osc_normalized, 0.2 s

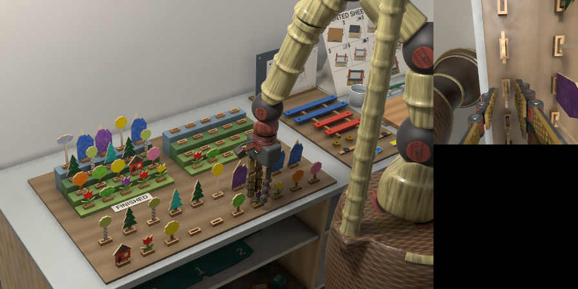R 311 287 56, 0 0 -100, 95 32 0, 29. Base. Camera -1031 849 1155, 80 -26 -55, -28 -96 4

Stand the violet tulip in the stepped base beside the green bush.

[0.000, 0.000, 0.000, 0.000, 0.000, 0.000, 1.00, 0.000, 0.000, 0.000]
